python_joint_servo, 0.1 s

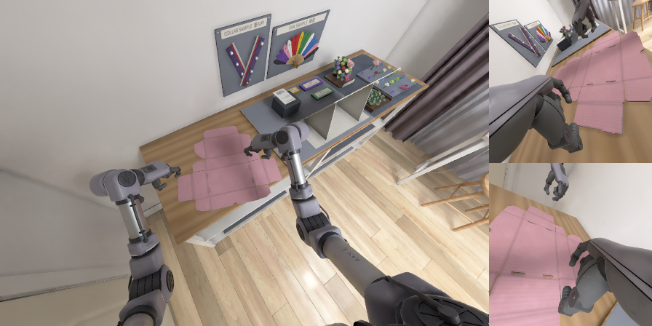R joints 27 6 97 41 -95 -43, 571 -194 861, 6 9 -99, 55 83 11, 24, tips 16 19 108, 23 73 109, 5 44 74, -11 40 66, -27 38 60. L joints 28 4 97 39 -96 -44, 571 185 862, 5 -9 -99, -54 84 -10, 24, tips 16 -20 109, 23 -73 110, 5 -44 74, -11 -40 66, -27 -37 60. Torso joints 554. Base. Camera 221 -20 1490, 46 -15 -87, -32 -95 0
right.servo_j([0.475, 0.101, 1.692, 0.713, -1.660, -0.758])
right.gripper.move(0.024)
right.move_thumb(0.016, 0.019, 0.108)
right.move_index(0.023, 0.073, 0.109)
right.move_middle(0.005, 0.044, 0.074)
right.move_ring(-0.011, 0.040, 0.066)
right.move_little(-0.027, 0.038, 0.060)
left.servo_j([0.483, 0.067, 1.688, 0.683, -1.675, -0.765])
left.gripper.move(0.024)
left.move_thumb(0.016, -0.020, 0.109)
left.move_index(0.023, -0.073, 0.110)
left.move_middle(0.005, -0.044, 0.074)
left.move_ring(-0.011, -0.040, 0.066)
left.move_little(-0.027, -0.037, 0.060)
torso.move(0.554)
base.move(0.000, 0.000, 0.000)

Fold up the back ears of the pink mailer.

right.servo_j([0.564, 0.140, 1.457, 0.795, -1.616, -0.937])
right.move_middle(0.005, 0.043, 0.074)
right.move_ring(-0.011, 0.040, 0.067)
right.move_little(-0.027, 0.037, 0.060)
left.servo_j([0.594, -0.006, 1.458, 0.663, -1.659, -0.937])
left.move_middle(0.005, -0.044, 0.075)
left.move_ring(-0.011, -0.039, 0.066)
left.move_little(-0.027, -0.037, 0.059)
